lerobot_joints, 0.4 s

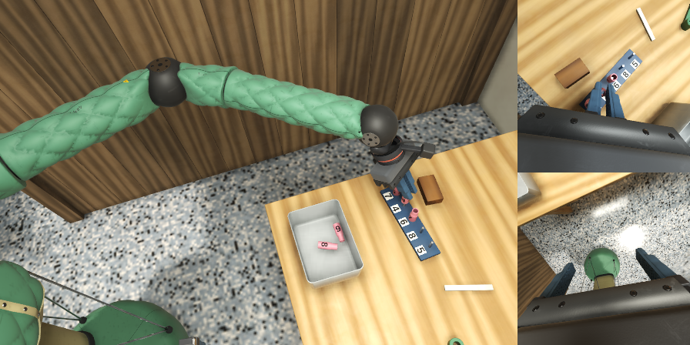R joints 101 50 -85 123 -77 98 -106, 619 -169 294, 0 0 -100, 0 -100 0, 110. L joints 83 33 -85 64 93 -59 -18, 1071 197 90, 34 -37 -86, -73 -68 0, 9. Torso joints 586. Camera 817 -199 956, -9 52 -85, 98 -11 -17
{"right_j1.pos": 101.4, "right_j2.pos": 50.0, "right_j3.pos": -84.5, "right_j4.pos": 123.0, "right_j5.pos": -76.5, "right_j6.pos": 97.8, "right_j7.pos": -105.7, "right_grip.pos": 100, "left_j1.pos": 82.7, "left_j2.pos": 32.5, "left_j3.pos": -84.8, "left_j4.pos": 64.0, "left_j5.pos": 92.8, "left_j6.pos": -58.8, "left_j7.pos": -18.5, "left_grip.pos": 9, "t1.pos": 585.7}

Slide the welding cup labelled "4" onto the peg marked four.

{"right_j1.pos": 101.4, "right_j2.pos": 50.0, "right_j3.pos": -84.5, "right_j4.pos": 123.0, "right_j5.pos": -76.5, "right_j6.pos": 97.8, "right_j7.pos": -105.7, "right_grip.pos": 100, "left_j1.pos": 82.1, "left_j2.pos": 32.5, "left_j3.pos": -84.7, "left_j4.pos": 63.9, "left_j5.pos": 92.5, "left_j6.pos": -58.4, "left_j7.pos": -18.6, "left_grip.pos": 0, "t1.pos": 585.7}
